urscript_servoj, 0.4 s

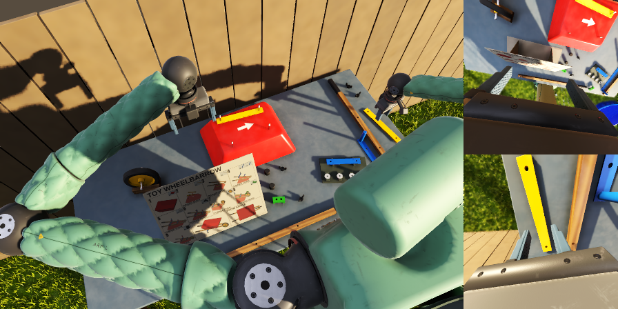R joints 53 76 -83 101 -105 63 17, 622 -585 59, 0 0 -100, -18 98 0, 42. L joints 97 60 -83 128 100 -98 68, 591 247 508, 0 0 -100, 0 -100 0, 110. Torso joints 792. Base. Camera -5 283 1303, 49 -11 -87, -35 -93 -8
servoj([0.9241, 1.3232, -1.4466, 1.7544, -1.8383, 1.1068, 0.3040]) # right
rq_move(158) # right
servoj([1.6874, 1.0538, -1.4428, 2.2326, 1.7539, -1.7135, 1.1954]) # left
rq_move(0) # left
set_torso([0.792])
set_base([0.000, 0.000, 0.0000])

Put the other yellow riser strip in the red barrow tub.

servoj([0.9053, 1.3038, -1.4517, 1.7288, -1.8484, 1.0839, 0.3029]) # right
